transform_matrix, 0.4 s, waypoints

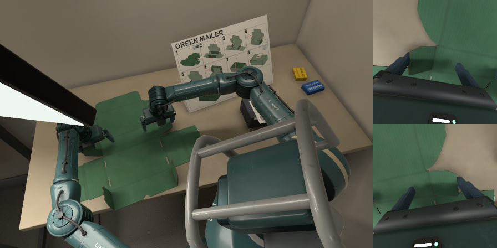R 572 -74 37, 23 2 -97, -31 -95 -9, 105. L 654 165 39, 16 -16 -97, -34 -93 10, 109. Base. Camera 20 175 857, 47 -33 -82, -65 -76 -7
right matrix: 0.923 -0.310 0.229 0.572 -0.322 -0.947 0.018 -0.074 0.211 -0.090 -0.973 0.037; gripper: 0.105
left matrix: 0.924 -0.345 0.163 0.654 -0.320 -0.934 -0.161 0.165 0.208 0.096 -0.973 0.039; gripper: 0.109
base: 0.000 0.000 0.000

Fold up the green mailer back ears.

right matrix: 0.925 -0.303 0.228 0.577 -0.318 -0.948 0.031 -0.052 0.206 -0.101 -0.973 0.072; gripper: 0.066
left matrix: 0.924 -0.350 0.156 0.649 -0.324 -0.931 -0.170 0.143 0.205 0.106 -0.973 0.074; gripper: 0.067
